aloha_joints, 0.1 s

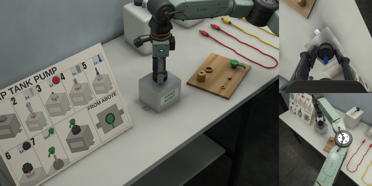R joints -5 107 -88 65 -75 99 22, 709 389 126, 0 0 -100, -76 65 0, 57. Torso joints 577. Camera -77 1159 1001, 57 -49 -66, -66 -75 -2
[-0.084, 1.874, -1.528, 1.138, -1.309, 1.734, 0.382, 0.48, 0.577]

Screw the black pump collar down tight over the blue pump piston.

[-0.085, 1.856, -1.500, 1.138, -1.337, 1.752, -0.102, 0.48, 0.577]
